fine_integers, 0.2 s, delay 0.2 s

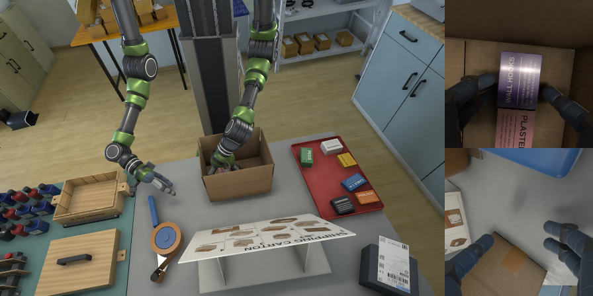R 488 -118 838, 12 63 -77, -63 -55 -55, 60, tips 0 -40 146, 12 38 147, -12 38 146. L 429 101 820, 25 6 -97, 25 -97 0, 58, tips 0 38 145, 12 -37 147, -12 -36 146. Base. Camera 861 216 1611, -59 -15 -79, -11 99 -11
48819,-11773,83840,-22893,8720,1573,6035,0,-3961,14582,1151,3798,14678,-1151,3768,14643,42869,10056,81957,-30581,-3949,-3996,5761,0,3804,14533,1151,-3691,14675,-1151,-3644,14642,0,0,0

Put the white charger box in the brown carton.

48800,-11781,83851,-22895,8725,1583,6061,0,-3933,14580,1152,3854,14672,-1151,3766,14648,42944,10052,90399,-30576,-3963,-4000,5818,0,3833,14535,1151,-3728,14679,-1151,-3639,14646,-10,6,1
